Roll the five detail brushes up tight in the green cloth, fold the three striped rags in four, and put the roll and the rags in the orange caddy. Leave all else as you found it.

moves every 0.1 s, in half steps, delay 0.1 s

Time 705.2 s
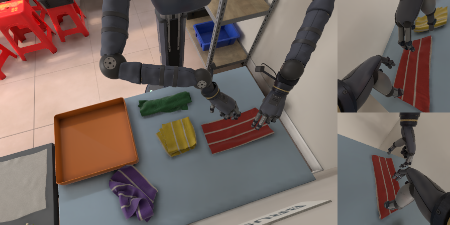C563 R551692344504599490595493469075t514502624i523592625m507592625r490541566l479539559e446636363 L587692337502599489556508583075t515498624i524408626m506408625r490459566l479461560e632612428

R526506502503468503500e531468482 L475504474504534499500
R526504504503470503500 L475506476504536501500
R526504504505470503500 L477506476506536499500
R526504502505470503500 L475506474506534499500
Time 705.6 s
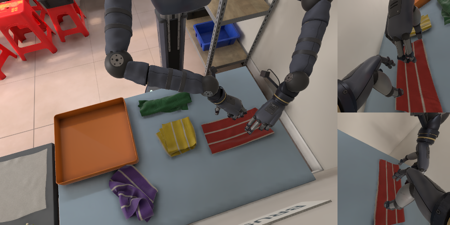C563 R557693345503600494600496492075t514502624i523592625m507592625r490541566l479539559e453630360 L582693332500600493575504566075t515498624i524408626m506408625r490459566l479461560e626616420

R526504502505468503500 L475506474504534499500
R526506504505468503500 L475506474504534499500
R526504504503472503500 L479504477504532499500
R522504503503476503500 L480504479504528499500
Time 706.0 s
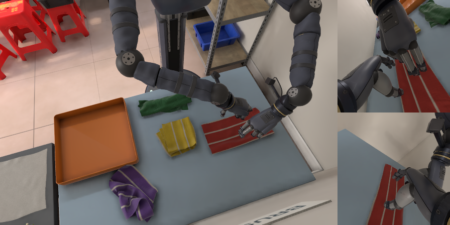C563 R563694345502600498599499515075t514502624i523592625m507592625r490541566l479539559e463629360 L577694326500600497589502545075t515498624i524408626m506408625r490459566l479461560e615621410

R518504502501480502500 L485504484504522499500
R512504503502484500500 L489502487502516499500
R506500501502490500500 L494500492500510500500
R504498501 L497500497500506500500
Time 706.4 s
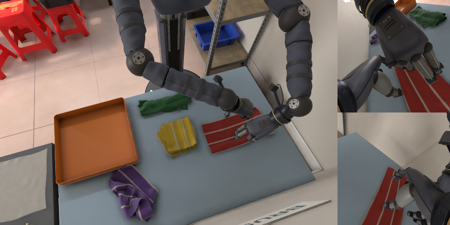C563 R566695346501600501596499528075t514502624i523592625m507592625r490541566l479539559e471630362 L574695323500600500595500531075t515498624i524408626m506408625r490459566l479461560e604623402

hold
R500500500
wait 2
R500504500 L500504500
R500518500e500514498 L500516500e500510498
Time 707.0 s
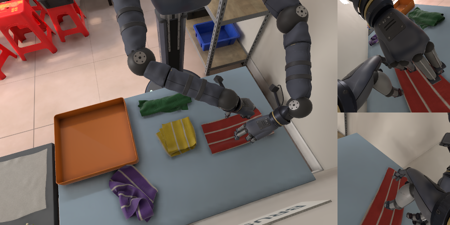C563 R567695346500600501596499529075t514502624i523592625m507592625r490541566l479539559e472630362 L574695323500600500596500529075t515498624i524408626m506408625r490459566l479461560e602623401

R500534502e500532498 L500534500e502528499
R500546500e500544500 L500546500e500544500
R500550498e501546502 L500550498e496548499
R500546500e501544502 L500546500e496546499
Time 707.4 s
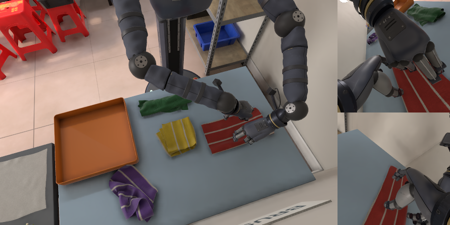C563 R566702346500600501596500529075t514502624i523592625m507592625r490541566l479539559e472636362 L574702323500600500596500529075t515498624i524408626m506408625r490459566l479461560e602629401

R500536502e498538500 L500536502e502538500
R500520502e497526495 L500520500e508524502
R500506500e497510497 L500506500e506510501
hold
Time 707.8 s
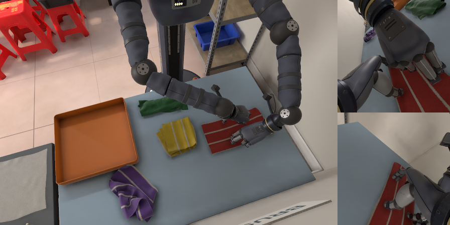C563 R567710346500600501596499529075t514502624i523592625m507592625r490541566l479539559e472644362 L574710323500600500596500529075t515498624i524408626m506408625r490459566l479461560e602637401

hold
hold
hold
R500502500 L500502500
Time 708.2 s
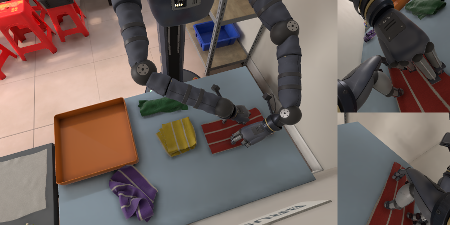C563 R567710346500600501596499529075t514502624i523592625m507592625r490541566l479539559e472644362 L574710323500600500596500529075t515498624i524408626m506408625r490459566l479461560e602637401

R500504500 L500504500
R500504502 L500506500
R500504502 L498508500
R500506500 L500508500
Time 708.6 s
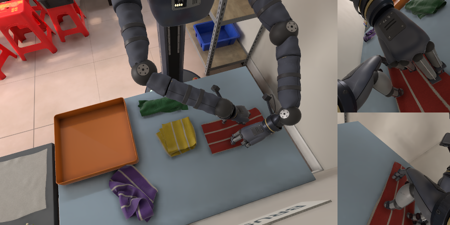C563 R567711346500600501596499529075t514502624i523592625m507592625r490541566l479539559e472645362 L574711323500600500596500529075t515498624i524408626m506408625r490459566l479461560e602637400

R500506500t501502500i500498500m500499500 L500508500t500498500m500501500
R500504500t501506500i500494500m500495500 L500506500t500494500i500504500m500505500
Ri500494500 L500508502
Rt500506500i500494500m500495500 Lt500494500i500504500m500505500
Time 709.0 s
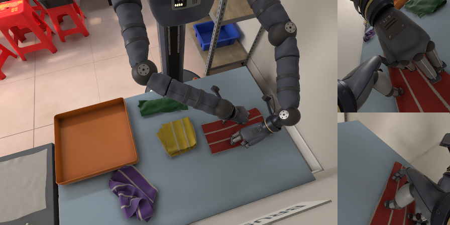C563 R566712346500600501596499529069t515505624i523588625m507589625r490541566l479539559e472645362 L574712323499600500596501529071t515496624i524410626m506410625r490459566l479461560e601638400

R500502500t500505500i500494500m500495500 Lt500494500i500504500m500505500
R500504500t500505500i500494500m500495500 Lt500494500i500504500m500505500
R500506498t500505500i500495500m500495500 Lt500494500i500505500m500505500
R500508498t500505500i500495500m500495500 Lt500494500i500505500m500505500
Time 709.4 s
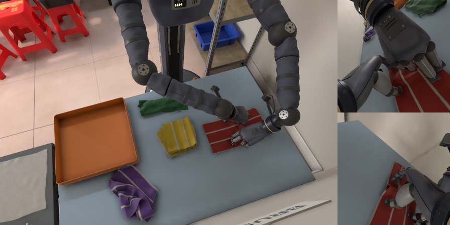C563 R566712346501600500596499529057t515510624i523581625m506583625r490541566l479539559e472645362 L574712323499600500596501529062t514491624i524414625m506415625r490459566l479461560e601638400

R500510500i500495500m500495500 L500506500i500505500m500505500
Rt500505500m500495500 Lt501495500i500505500m500505500
R498508500i500495500m500495500 L502508500t501496500i500505500m500504500
Rt500505500m500495500 Lt501496500i500505500m500504500
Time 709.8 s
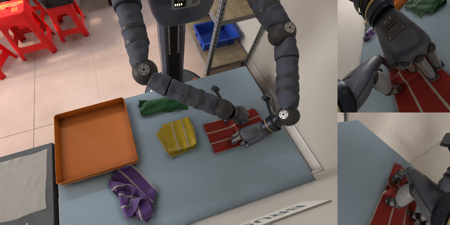C563 R567712346501600500596499529050t515512624i523577625m506578625r490541566l479539559e473646363 L573712323499600500596501529052t515487624i524419625m506421625r490459566l479461560e600638400

Rt500505500i500496500m500495500 Lt500496500i500505500m500504500
R499506498t500505500i500496500m500495500 L502506500i500505500m500504500
Rt500505500i500496500m500495500 Lt500496500i500505500m500504500
Rt500505500i500496500m500495500 Lt500496500i500505500m500504500
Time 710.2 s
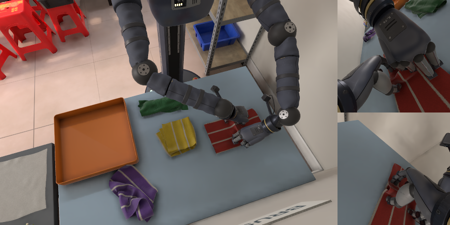C563 R567712346500600500596499529040t515516624i523572625m506572625r490541566l479539559e472646362 L573712323499600500596501529044t515483624i524423625m506425625r490459566l479461560e600638400

R500506500t500505500i500496500m500495500 Li500505500m500504500
Rt500505500i500496500m500495500 Lt500496500i500505500m500504500
Rt500505500i500496500m500495500 Lt500496500i500505500m500504500
Rt500505500i500496500m500495500 Li500505500m500504500
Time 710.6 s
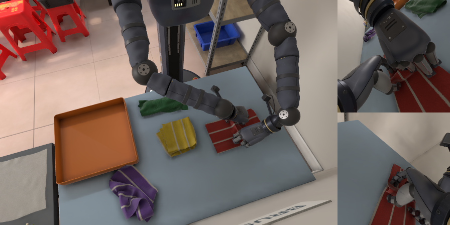C563 R567712346500600500596499529031t515520624i523567625m507566626r490541566l479539559e473645362 L573712323499600500596501529036t515480624i524428625m506430625r490459566l479461560e600638400

R498508500t500505500m500494500 Lt500496500i500505500m500504500
Rt500505500i500497501m500494500 Lt500496500i500505500m500504500
Rt500505500i500497501m500494500 Lt500496500i500505500m500504500
R500508500t500506500i500496501m500494500 Lt500496500i500505500m500504500
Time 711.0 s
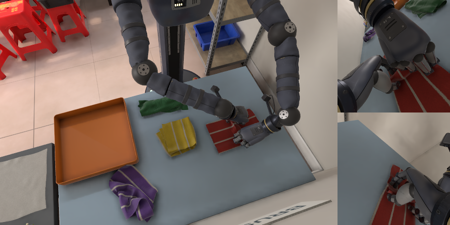C563 R566712346500600500596499529022t515524624i523562625m507560626r490541566l479539559e472645362 L573712323499600500596501529027t515476624i524433626m506435625r490459566l479461560e600638400

Rt500506500i500495500m500494500 Lt500496500i500506500m500504500
Rt500506500i501494500m500493499 Lt500496500i500506500m500504500
Rt500506500i501494500m500493499 Lt500496500i500506500m500504500
Rt500507500i500494500m500493499 Lt500495500i500506500m500504500
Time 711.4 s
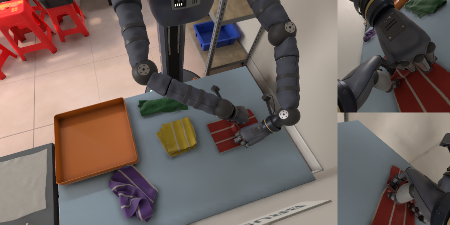C563 R567712346501600500596499529012t515528625i524556626m507554626r490541566l479539559e472645362 L573712323499600500596501529017t515472624i524440626m506439625r490459566l479461560e600638400

R498508500t501508499i500494499m499493499 Li500506500m500504500
Rt501504499i500493499 Lt500495500i500506499m500504500
R497508497t501509498i499496499 Lt500495500i500507499m500505500
Rt501514496i498495498m499494496r500500498l500501499 L502506500t500495500i499506499m500504500
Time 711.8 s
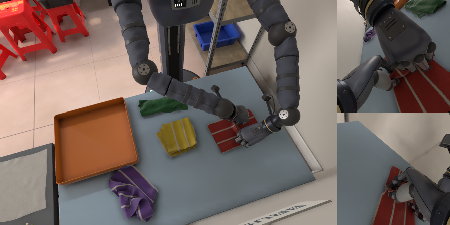C563 R567711346501600500596499529006t514530625i525551626m506551627r490541566l479539559e473645362 L573712323499600500596501529007t515467624i524446626m506444625r490459566l479461560e600638400

Rt502519494i497493497m499492495r500500497l501500497 Lt500495500i499505499m500504500
Rt502519494m499491495l501501497 Lt500494500i499506499m500505500
Rr500500497 Lt500496500m500505500
R499508498i498492497r500500497l501500498 Lt500498499m500505500
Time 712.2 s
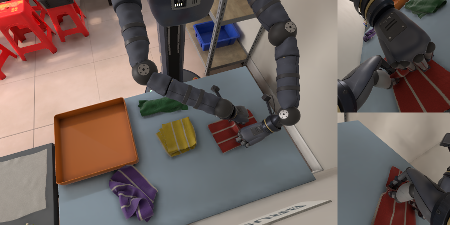C563 R567712346501600500596499529002t514533625i524551626m506550626r490540563l479539557e472645362 L574711323500600500596500529002t515466626i525449626m506448626r490459566l479461560e601638400

Rl500500498 Lt500491497m500503498
Rr500500497l500500498 Lt501484496i497506498m499505497r500500498l500500498
Rl500500498 Lt502479494i497508497m499507496r500500497
Rr500500497l500501498 Lt502479494l501500497
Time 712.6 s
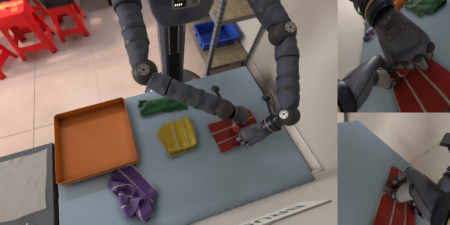C563 R567712346501600500596499529002t514533625i524551626m506550626r490540560l479540554e472645362 L574712323500600500596500529001t515466625i525449626m506449626r490459565l479461559e601638400

Rl500501498 Li497510496r500500497
Rr499501498l500501498 Lr500500497l501499497
L500506500
Rl500501499 Lr500500497l500500498
Rr500501499 Ll500500498
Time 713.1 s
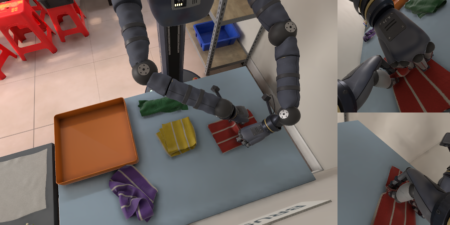C563 R567712346501600500596499529002t514533625i524551626m506550626r490541557l479541552e473645362 L574711323500600500596500529001t515465625i525449626m507449626r490459560l479460555e601638400

R498506500 Lr500499497l500500498
Rr500501499 Ll500499498
Rr500501499 Ll500499498
R499508498 Lr499499499
Lr499499499l500499499
R498508500
Lr500499499
hold
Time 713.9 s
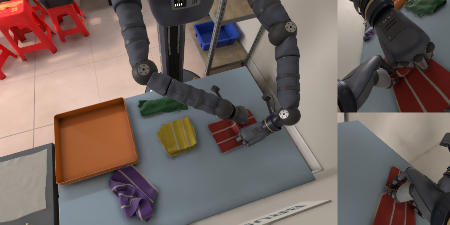C563 R567712346501600500596499529002t514533625i524551626m506550626r490543556l478542551e472645362 L574711323500600500596500529001t515465625i525449626m507449626r490457556l478458551e601638400

hold
hold
hold
hold
hold
R498510500
hold
hold
R498508500
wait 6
R499502498 L500500500
R499496498 L500492500
R498484500 L500482500
R500470500500498500500 L500470500
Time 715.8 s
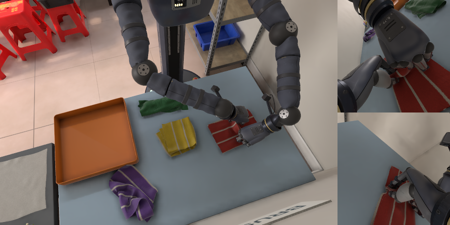C563 R567711346500600500596500529002t514534625i524551626m506550626r490543556l478542551e472645362 L574711323500600500596500529001t515465625i525449626m507449626r490457556l478458551e602638401

R500458500 L500456500500498500500
R500452502 L500448500
R500448502500500502500 L500448500
R500446500 L500446500
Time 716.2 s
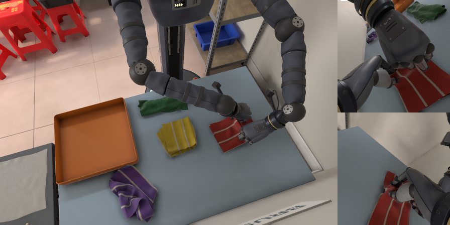C563 R566703346500600500595500530001t514534624i524551626m506550626r490543556l478542551e470642360 L574702323500600500595500530001t515465625i525449626m507449626r490457556l478458551e606634402

R500444500e493468486 L500446500e516466502
R500444500e495466487 L500444500
R500446502 L501446502
R501450506 L501450506
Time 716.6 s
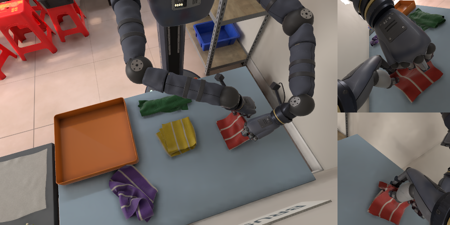C563 R567691346500600500595500530001t514534624i524551626m506550626r490543556l478542551e469635357 L574691323500600500595500530001t515464625i525449626m507449626r490457556l478458551e610627403

R505456513 L503456513
R506464520 L508464520500500498500
R507474530500500498500 L509472531
R511482542 L509482541
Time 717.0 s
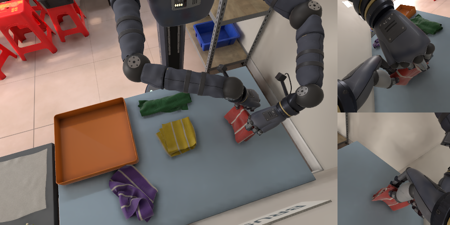C563 R567681348500600500595500530001t514534624i524551626m506550626r490543556l478542551e468630356 L575681325500600500595500530001t515465625i525449626m507449626r490457556l478458551e615622405

R513488548 L512488546
R515490553 L515490551502500499500e538486540
R515492553500500498500 L516490553e538484542
R515492553e506492499 L515492553e535488543
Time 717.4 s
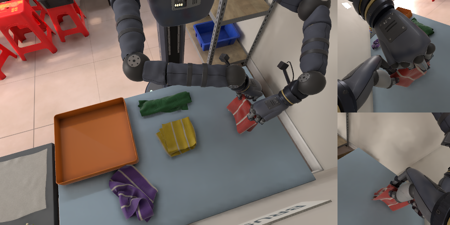C563 R570678358500600500595500530001t514534624i524551626m506550626r490543556l478542551e469629356 L577678335501600501595498530001t515465625i525449626m507449626r490457556l478458551e624620414

R515492553502500499500e510492500 L513494552
R515492553502500499500e514492501 L515492551500500498500
R515494553500500498500e510498502 L515492553
R513494552e514498503 L515492553
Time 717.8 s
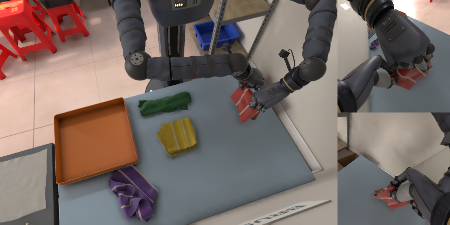C563 R573676369502600501595498530001t514534624i524551626m506550626r490543556l478542551e471628356 L581676347502600501595497530001t515465625i525449626m507449626r490457556l478458551e631617423

R515494553500500498500 L515496553502500499500
R516496553 L515498551
R516500553500500498500 L517500551
R516502553 L517500551500500498500
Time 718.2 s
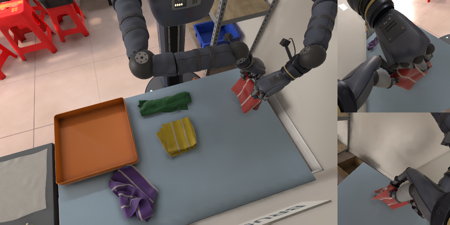C563 R577675381503600501595497530001t514534624i524551626m506550626r490543556l478542551e475628357 L584675358504600501595496530001t515465625i525449626m507449626r490457556l478458551e637616433

R515502553500500498500 L516502553
R516502553501500496500 L516502553502500499500
R517504551 L517504551503502497500
R517504551502500499500 L517504551
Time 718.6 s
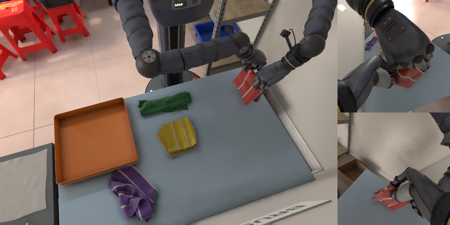C563 R581676392505600501595495530001t514534624i524551626m506550626r490543556l478542551e480629358 L588675370505600502595495530001t515465625i525449626m507449626r490457556l478458551e641615444

R517504551e528498511 L517504551500500498500
R516502553500500498500e530502513 L517502551
R516502553e527506515 L516502553502500499500
R515502553501500496500e529510517 L516504553
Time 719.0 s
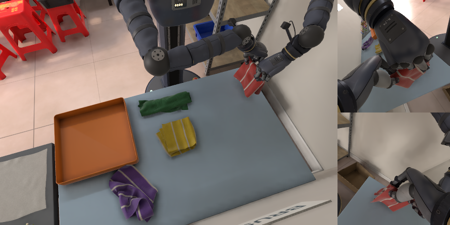C563 R585677403506600502595494530001t514534624i524551626m506550626r490543556l478542551e486630361 L592676381506600502595493530001t515465626i525449626m507449626r490457556l478458551e643615456

R515504551e527510516 L515504551500500498500
R513506552 L513506550500500498500
R511508552500500498500e524526522 L511506550503500497500
R509508549501500496500e518542527 L509508549
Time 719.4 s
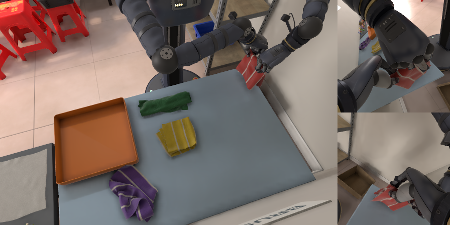C563 R588677415507600502595492530001t514534624i524551626m506550626r490543556l478542551e492632365 L595677392508600502595492530001t515465626i525449626m507449626r490457556l478458551e644613467

R507508543e515536524 L505508542500500498500
R502508535500500498500 L502508535
R500506527 L500506527
R500504516 L500504516
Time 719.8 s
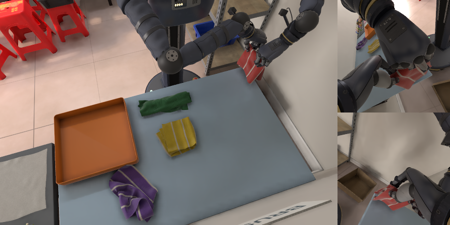C563 R590679424509600503595490530001t514534624i524551626m506550626r490543556l478542551e496638370 L597679402509600503595490530001t515465626i525449626m507449626r490457556l478458551e643612476

R500502508 L501502506
L500500502502500499500
R498500500
hold
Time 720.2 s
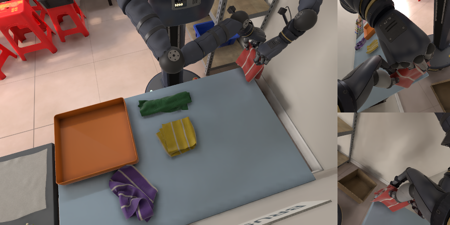C563 R590680427510600503595490530001t514534624i524551626m506550626r490543556l478542551e497639371 L597680404510599504595490530001t515465626i525449626m507449626r490457556l478458551e643612478

hold
hold
R500500500
hold
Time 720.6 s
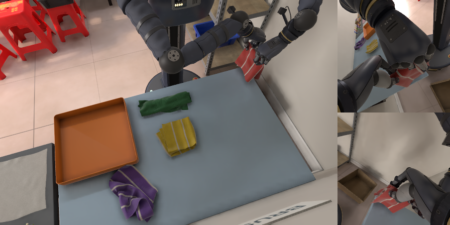C563 R590680427510599503595490530001t514534624i524551626m506550626r490543556l478542551e497639371 L597680404510599504595489530001t515465626i525449626m507449626r490457556l478458551e643612478

L500500500
hold
hold
hold
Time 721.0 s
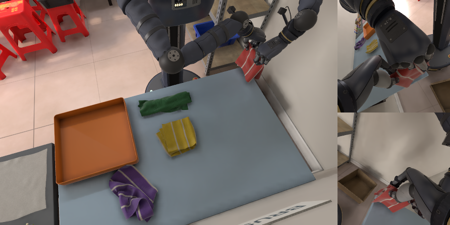C563 R590680427510600503595490530001t514534624i524551626m506550626r490543556l478542551e497639371 L597680404510599504595489530001t515465626i525449626m507449626r490457556l478458551e643612478

hold
hold
hold
hold
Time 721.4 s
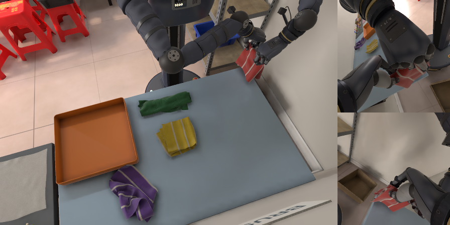C563 R590680427510600503595490530001t514534624i524551626m506550626r490543556l478542551e497639371 L597680404510599504595489530001t515465626i525449626m507449626r490457556l478458551e643612478

hold
hold
hold
hold
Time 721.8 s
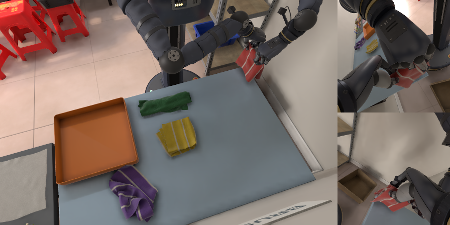C563 R590680427510600503595490530001t514534624i524551626m506550626r490543556l478542551e497639371 L597680404510599504595489530001t515465626i525449626m507449626r490457556l478458551e643612478

R502500500500500498500 L504500501
R508500502501500496500 L508500502501500496500
R513500505501500494500 L514500503502500492500
R519498508504500491500 L519498506502500490500
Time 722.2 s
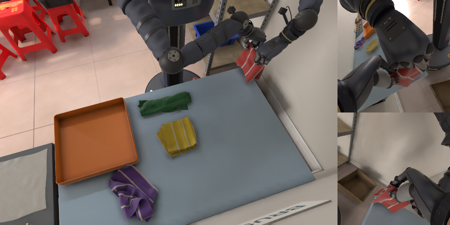C563 R590680427511599503595489530001t514534624i524551626m506550626r490543556l478542551e497640371 L598680404511599504595488530001t515465626i525449626m507449626r490457556l478458551e643612478

R527498508505500487500 L527498508503500488500
R531500509506500485500 L531500509503502486500
R531504509504500484500 L531504509504500484500
R528510511504500484500 L529510509504500484500
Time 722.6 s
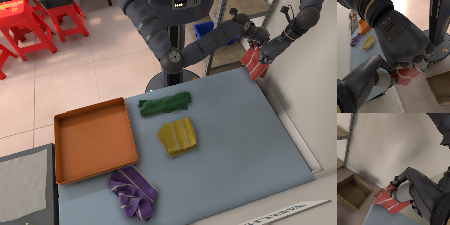C563 R596680429519598506593480529001t514534624i524551626m506550626r490543556l478542551e498643373 L604680406520598506594480529001t515465626i525449626m507449626r490457556l478458551e643612480

R525516508506500485500e493542521 L523518507504500484500
R517522506506500485500e485556527 L518524504505500487500
R508530502503502486500 L508528502505500489500
R500534500503500488500 L500532500503500488500
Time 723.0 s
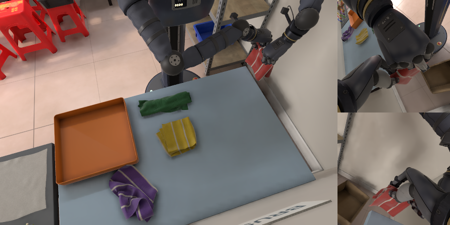C563 R602683431530595510590468529001t514535624i524551626m506550626r490543556l478542551e497651378 L609683408530595509591469528001t515465626i525449626m507449626r490457556l478458551e643612479

R490534498504500491500 L490534498503502488500
R483532494504500491500 L483532494502502490500
R475528492502500490500 L475526492502500492500
R469524491502500492500 L469522491502500492500
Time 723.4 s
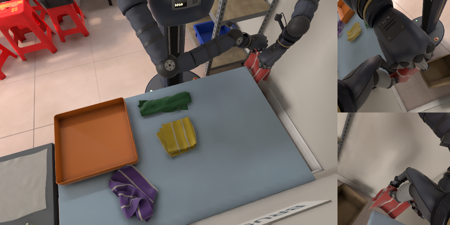C563 R601690430537592512588461527001t514535624i524551626m506550626r490543556l478542551e491659380 L608690407538592511588461527001t515465626i525449626m507449626r490457556l478458551e644614474

R465520490501500494500 L465520490501500494500e501506459
R463520490501500494500 L463518490501500494500
R463516490503500495500 L464514488501500494500
R461514489503500495500 L462514487503500497500
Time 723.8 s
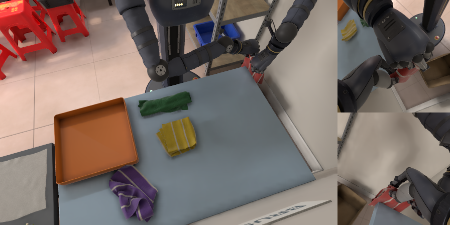C563 R594695428542590513586456527001t514535624i524551626m506550626r490543556l478542551e482664379 L601695405542590512586456527001t515465626i525449626m507449626r490457556l478458551e644616465

R462514487 L462514487501500496500
R461514489501500496500 L461514489501500494500
R463514490501500494500 L461512489
R462514487501500494500 L462512487501500496500
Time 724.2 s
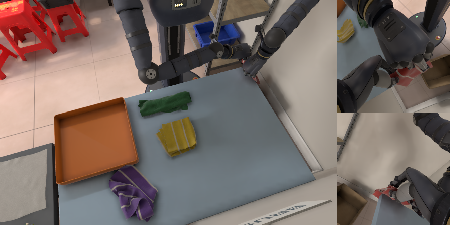C563 R586698426545588514584452526001t514535624i524551626m506551627r490543556l478542551e472667378 L593698403546588514584452526001t515465626i525449626m507449626r490457556l478458551e642619455

R461514489503500497500 L462514487501500496500
R463516490503500497500 L463516490501500496500
R463516490501500496500 L463516490501500496500e485510451
R463516490501500496500 L463516490501500496500e483510451
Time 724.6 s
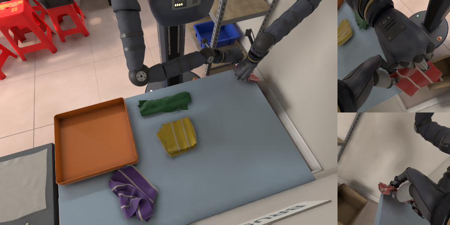C563 R578701423549586515582449525001t514535624i524551626m506551627r490543556l478542551e462668377 L585701400548586514583450526001t515465626i525449626m507449626r490457556l478458551e640623446

R464518488501500496500 L464516488501500496500
R464520488501500496500 L463518490503500497500
R463520490503500497500 L464518488501500494500
R465518490503500497500 L466518488501500494500
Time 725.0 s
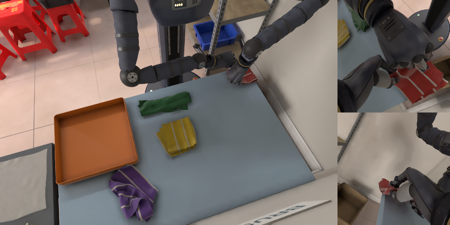C563 R570705420551584516581446525001t514535624i524551626m506551627r490543556l478542551e452669377 L577705398551585515581447525001t515465626i525449626m507449626r490457556l478458551e636626435

R469516491501500496500 L469516491501500496500
R473514492501498496500 L473514492501500496500
R481512496501498496500 L481512494
R487510495 L487508495
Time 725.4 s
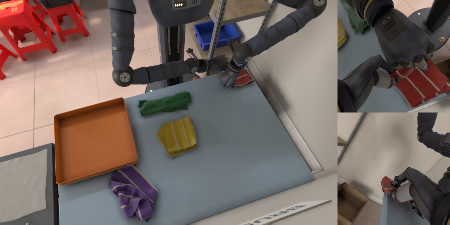C563 R563708419554583517579444525001t514535624i524551626m506551627r490543556l478542551e445668377 L571708396554583516579444525001t515465626i525449626m507449626r490457556l478458551e631630427

R492506498 L492504498
hold
hold
L500500500
